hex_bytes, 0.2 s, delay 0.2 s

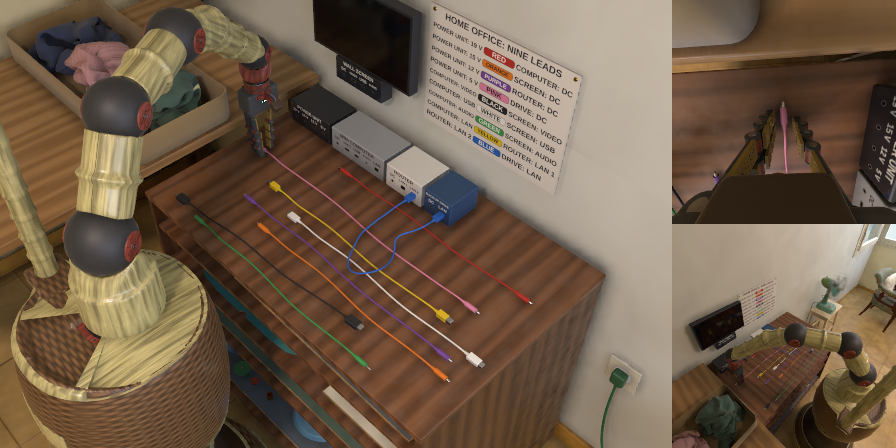R -220 1337 1620, 0 100 -1, 75 1 66, 28. Base. Camera 2063, -2 71 70, 100 2 0

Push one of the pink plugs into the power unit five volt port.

8007FD804800800800F13800800800
